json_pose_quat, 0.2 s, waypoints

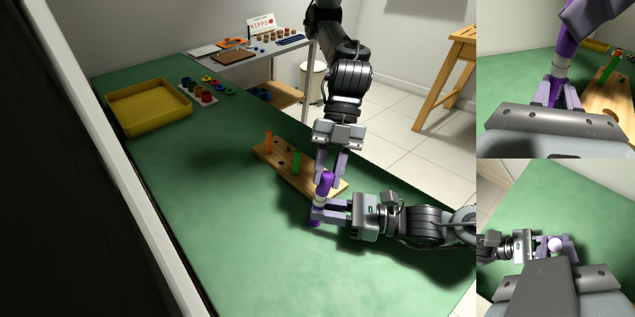R 353 16 151, 52 33 -79, 63 -77 9, 27. L 358 15 54, 57 -81 -14, -82 -58 0, 25. Base. Camera 674 212 535, -38 -64 -67, -82 56 -8
{"right": {"position": [0.353, 0.016, 0.151], "rotation": [0.067, -0.887, -0.331, -0.317], "gripper": 0.027}, "left": {"position": [0.358, 0.015, 0.054], "rotation": [0.303, 0.669, -0.346, 0.584], "gripper": 0.025}, "base": [0.000, 0.000, 0.000]}

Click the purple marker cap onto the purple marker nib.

{"right": {"position": [0.356, 0.016, 0.146], "rotation": [0.070, -0.888, -0.327, -0.317], "gripper": 0.000}, "left": {"position": [0.358, 0.015, 0.053], "rotation": [0.302, 0.670, -0.347, 0.582], "gripper": 0.000}}
